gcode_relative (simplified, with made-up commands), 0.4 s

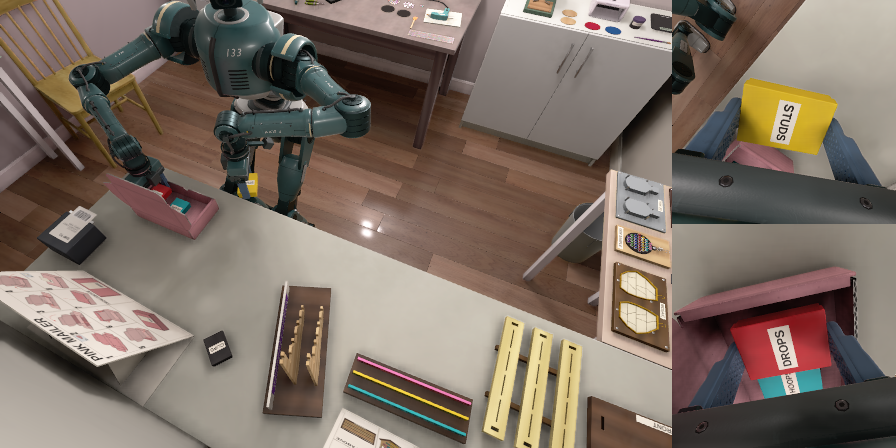R 471 -87 55, -1 0 -100, -100 -6 1, 73. L 378 228 179, 0 1 -100, 85 52 0, 73. Base. Camera 868 756 976, -50 -24 -83, -45 89 1

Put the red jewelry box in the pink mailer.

T1 G91 G1 X1.0 Y0.5 Z-31.5 A0.0 B0.0 C0.0 S71.8
T2 G91 G1 X13.9 Y-53.7 Z-3.9 A0.3 B0.2 C-16.3 S72.1
